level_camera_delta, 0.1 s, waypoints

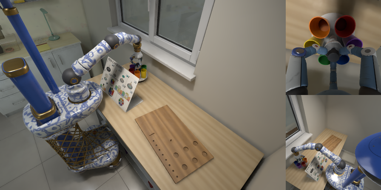R -47 787 1202, 0 100 1, -41 0 91, 34, tips 0 -25 133, 22 12 132, -21 12 132. Base. Camera 1675, 0 70 71, 100 0 0

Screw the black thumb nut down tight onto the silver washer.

R500500500500468500501t500501499i500499500m500500500 B500500500
